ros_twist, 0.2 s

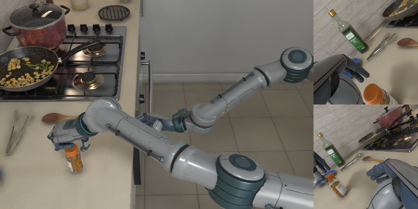R 673 240 81, 26 89 -39, 96 -28 0, 93, tips 15 -10 122, 21 103 119, 4 105 123, -13 105 119, -28 102 98. L 786 393 116, 14 3 -99, -90 -41 -14, 57, tips 15 -11 122, 24 -83 123, 6 -83 123, -9 -32 78, -18 -33 71. Camera 255 702 810, 42 -59 -69, -81 -59 1

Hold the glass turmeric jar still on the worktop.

right_twist: {linear: {x: 0.000, y: 0.000, z: 0.000}, angular: {x: 0.00, y: 0.00, z: 0.00}}
right_gripper: {position: 0.093}
right_thumb: {thumb_x: 0.000, thumb_y: 0.000, thumb_z: 0.000}
right_index: {index_x: 0.000, index_y: 0.000, index_z: 0.000}
right_middle: {middle_x: 0.000, middle_y: 0.000, middle_z: 0.000}
right_ring: {ring_x: 0.000, ring_y: 0.000, ring_z: 0.000}
right_little: {little_x: 0.000, little_y: 0.000, little_z: 0.000}
left_twist: {linear: {x: 0.011, y: 0.002, z: -0.066}, angular: {x: -0.01, y: 0.13, z: -0.01}}
left_gripper: {position: 0.043}
left_thumb: {thumb_x: 0.000, thumb_y: -0.016, thumb_z: 0.000}
left_index: {index_x: 0.000, index_y: 0.036, index_z: 0.000}
left_middle: {middle_x: 0.000, middle_y: 0.040, middle_z: 0.000}
left_ring: {ring_x: 0.000, ring_y: 0.000, ring_z: 0.000}
left_little: {little_x: 0.000, little_y: 0.000, little_z: 0.000}
